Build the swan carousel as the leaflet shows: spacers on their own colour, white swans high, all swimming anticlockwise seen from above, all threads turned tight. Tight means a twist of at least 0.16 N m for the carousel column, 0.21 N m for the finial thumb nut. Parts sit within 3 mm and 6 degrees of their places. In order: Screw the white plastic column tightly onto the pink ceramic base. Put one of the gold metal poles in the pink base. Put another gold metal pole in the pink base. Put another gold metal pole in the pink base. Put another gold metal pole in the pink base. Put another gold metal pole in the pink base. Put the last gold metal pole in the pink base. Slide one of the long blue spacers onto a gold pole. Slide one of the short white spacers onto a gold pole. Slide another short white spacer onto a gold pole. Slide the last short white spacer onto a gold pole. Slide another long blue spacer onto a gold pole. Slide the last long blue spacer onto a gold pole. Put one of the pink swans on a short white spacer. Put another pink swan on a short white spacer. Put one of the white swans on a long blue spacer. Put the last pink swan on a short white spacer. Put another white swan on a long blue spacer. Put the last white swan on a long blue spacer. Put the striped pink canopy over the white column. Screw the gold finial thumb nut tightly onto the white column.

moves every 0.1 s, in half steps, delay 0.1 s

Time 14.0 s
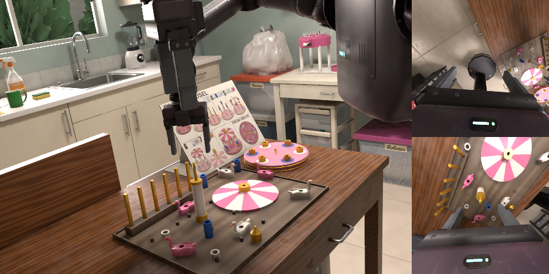C518 R481593505500600500599500486067e533494547 L490529386500600500474500596110e549452339

R502518501
R501508498
hold
hold
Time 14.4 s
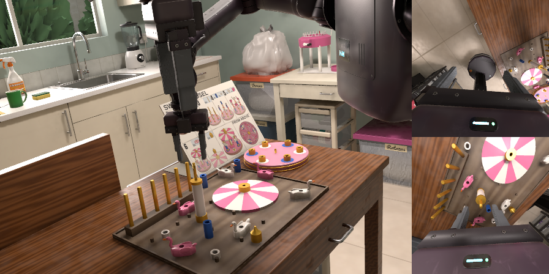C518 R481596505500600500599500487054e533495547 L490529386500600500473500596110e549452339

R503504497
R503516497
R503534497e490532498
R503550497e491540501
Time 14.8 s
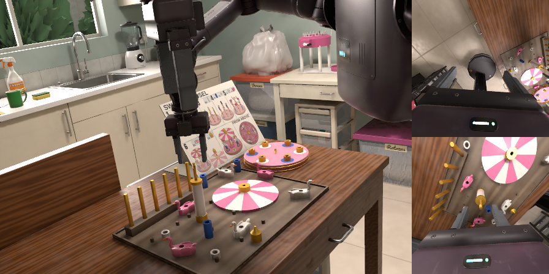C518 R481599505500600500599500487054e532496547 L490529386500600500473500596110e549452339

R504558500e487530495
R503556499e483530489
R503550499e488534493
R503542499
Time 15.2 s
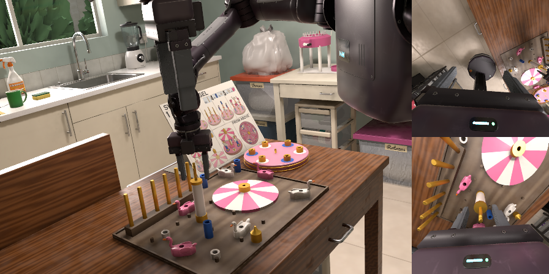C518 R481612505500600500599500487054e530504546 L490529386500600500474500596110e549453339

R501528498
R503514499
hold
hold
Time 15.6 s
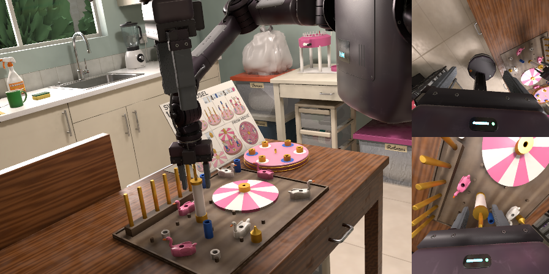C518 R481618505500600500599500487054e529508545 L490529386500600500474500596110e549453339

hold
R503498499500500500472
hold
hold
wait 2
